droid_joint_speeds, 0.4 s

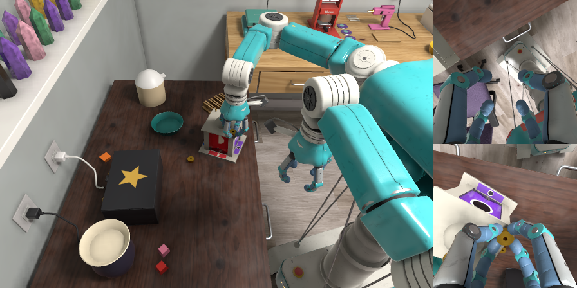R joints 60 78 -50 119 -89 92 -165, 405 -337 128, 0 0 -100, 78 62 0, 16, tips 0 -13 123, 14 0 123, 0 16 123, -16 0 122. L joints 107 22 -64 92 -75 99 5, 358 -41 262, 0 1 -100, 0 -100 -1, 49, tips 0 32 123, 31 0 123, 0 -31 123, -31 0 123. Torso joints 354. Camera 650 272 775, -20 -65 -73, -96 29 1

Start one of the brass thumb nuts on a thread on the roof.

[0.00, -0.01, 0.00, -0.01, 0.00, 0.00, -0.03, 0.99, 0.000, 0.000, 0.000, 0.000, 0.000, 0.000, 0.000, 0.000, 0.000, 0.000, 0.000, 0.000, 0.00, 0.00, 0.00, 0.00, 0.00, 0.00, 0.00, 0.61, 0.000, 0.000, 0.000, 0.000, 0.000, 0.000, 0.000, 0.000, 0.000, 0.000, 0.000, 0.000, 0.000]
